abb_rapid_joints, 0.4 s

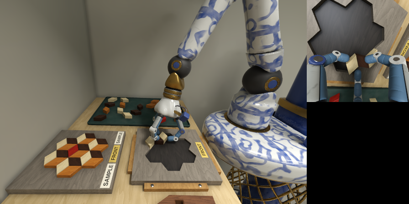R joints 2 17 6 138 36 17 -21, 409 77 25, 19 21 -96, 97 -17 15, 41, tips 0 -30 133, 23 13 131, -25 14 133. Torso joints 510. Base. Camera 462 467 338, -5 -91 -41, -100 3 5
MoveAbsJ [1.5,16.8,6.4,138.0,36.3,16.5,-20.7], vmax, fine, tool0;
g_MoveTo 41.0;
Set_thumb [0.0,-30.4,132.9];
Set_index [22.6,13.2,131.3];
Set_middle [-25.1,14.5,132.6];
Set_torso [510.4];
Set_base [0.0,0.0,0.0];

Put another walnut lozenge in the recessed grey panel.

MoveAbsJ [-0.2,14.4,4.1,137.4,33.5,19.5,-17.7], vmax, fine, tool0;
g_MoveTo 43.1;
Set_thumb [0.0,-29.4,132.9];
Set_index [24.5,14.2,131.8];
Set_middle [-25.6,14.8,132.5];
Set_base [-0.1,-0.1,0.0];
